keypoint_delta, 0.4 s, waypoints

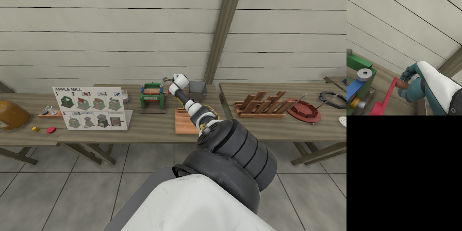R 12 589 778, -17 93 33, 3 -33 94, 18, tips 14 27 124, 23 61 125, 6 61 125, -10 43 56, -22 42 51. Base. Head -50 51. Camera 1495, 1 79 62, 100 -1 0

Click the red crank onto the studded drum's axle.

R484500500500495514500505486t503525492i498488496m500489496r501499500l500500500 B500500500 E500500
